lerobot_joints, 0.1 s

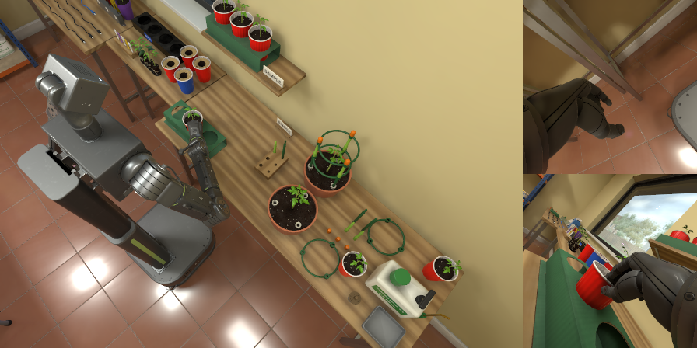R joints 17 28 -61 106 -1 -16 30, 425 69 874, 39 49 -78, 46 63 62, 0, tips 13 35 104, 19 45 105, 6 43 105, -9 36 47, -19 36 43. L joints -31 20 -10 74 5 -12 17, 188 289 555, -14 0 -99, -99 1 14, 25, tips 12 -13 105, 12 -66 105, 5 -37 63, -8 -34 56, -18 -33 50. Torso joints 785. Base. Camera -28 -692 2091, 35 27 -90, 64 -76 3
{"right_j1.pos": 17.4, "right_j2.pos": 28.3, "right_j3.pos": -61.2, "right_j4.pos": 106.3, "right_j5.pos": -1.0, "right_j6.pos": -16.2, "right_j7.pos": 29.8, "right_grip.pos": 0, "right_thumb_x.pos": 13.5, "right_thumb_y.pos": 34.8, "right_thumb_z.pos": 103.7, "right_index_x.pos": 18.6, "right_index_y.pos": 45.2, "right_index_z.pos": 104.7, "right_middle_x.pos": 6.1, "right_middle_y.pos": 43.3, "right_middle_z.pos": 105.4, "right_ring_x.pos": -8.7, "right_ring_y.pos": 35.8, "right_ring_z.pos": 47.2, "right_little_x.pos": -18.5, "right_little_y.pos": 35.5, "right_little_z.pos": 42.9, "left_j1.pos": -30.9, "left_j2.pos": 20.1, "left_j3.pos": -10.2, "left_j4.pos": 74.4, "left_j5.pos": 5.3, "left_j6.pos": -12.4, "left_j7.pos": 17.0, "left_grip.pos": 32, "left_thumb_x.pos": 12.5, "left_thumb_y.pos": -13.3, "left_thumb_z.pos": 104.5, "left_index_x.pos": 12.5, "left_index_y.pos": -65.6, "left_index_z.pos": 105.2, "left_middle_x.pos": 5.4, "left_middle_y.pos": -37.0, "left_middle_z.pos": 62.7, "left_ring_x.pos": -8.1, "left_ring_y.pos": -34.0, "left_ring_z.pos": 55.8, "left_little_x.pos": -17.8, "left_little_y.pos": -32.7, "left_little_z.pos": 49.9, "t1.pos": 784.9, "forward.pos": 0.0, "left.pos": 0.0, "turn_left.pos": 0.0}

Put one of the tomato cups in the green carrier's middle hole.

{"right_j1.pos": 17.1, "right_j2.pos": 28.1, "right_j3.pos": -61.1, "right_j4.pos": 105.8, "right_j5.pos": -1.3, "right_j6.pos": -15.8, "right_j7.pos": 29.7, "right_grip.pos": 0, "right_thumb_x.pos": 14.8, "right_thumb_y.pos": 53.4, "right_thumb_z.pos": 95.0, "right_index_x.pos": 17.6, "right_index_y.pos": 35.4, "right_index_z.pos": 100.9, "right_middle_x.pos": 3.9, "right_middle_y.pos": 31.3, "right_middle_z.pos": 98.2, "right_ring_x.pos": -8.8, "right_ring_y.pos": 36.0, "right_ring_z.pos": 47.2, "right_little_x.pos": -18.2, "right_little_y.pos": 35.6, "right_little_z.pos": 42.9, "left_j1.pos": -30.9, "left_j2.pos": 20.1, "left_j3.pos": -10.2, "left_j4.pos": 74.3, "left_j5.pos": 5.3, "left_j6.pos": -12.4, "left_j7.pos": 17.0, "left_grip.pos": 32, "left_thumb_x.pos": 12.4, "left_thumb_y.pos": -13.3, "left_thumb_z.pos": 104.5, "left_index_x.pos": 12.2, "left_index_y.pos": -66.1, "left_index_z.pos": 105.9, "left_middle_x.pos": 5.4, "left_middle_y.pos": -37.0, "left_middle_z.pos": 62.8, "left_ring_x.pos": -8.1, "left_ring_y.pos": -34.0, "left_ring_z.pos": 55.9, "left_little_x.pos": -17.5, "left_little_y.pos": -32.7, "left_little_z.pos": 49.4, "t1.pos": 784.9, "forward.pos": 0.0, "left.pos": 0.1, "turn_left.pos": 0.0}
